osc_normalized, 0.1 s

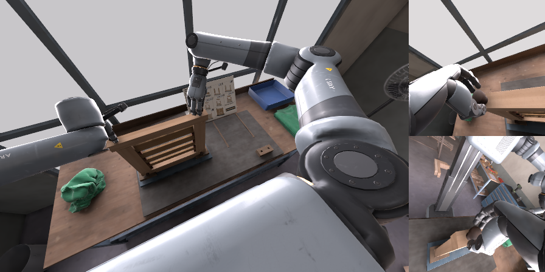R 535 -193 443, 0 0 -100, -74 67 0, 38, tips 17 19 124, 26 74 125, 6 74 125, -13 41 66. L 536 176 444, 0 0 -100, -89 -46 0, 38, tips 16 -19 123, 26 -74 125, 6 -74 125, -13 -40 67. Base. Head -24 55. Camera 116 -29 870, 52 -23 -82, -41 -91 0

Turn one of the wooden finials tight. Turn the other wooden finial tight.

[0.000, 0.000, 0.000, 0.000, 0.000, 0.000, 0.35, 0.000, 0.041, 0.000, -0.003, -0.035, 0.000, 0.000, -0.038, 0.000, 0.000, 0.000, 0.000, 0.000, 0.000, 0.000, 0.000, 0.000, 0.000, 0.32, 0.000, -0.034, -0.001, 0.003, 0.027, 0.000, 0.000, 0.028, 0.000, 0.000, 0.000, 0.000, 0.000, 0.000, 0.000, 0.000, 0.000]
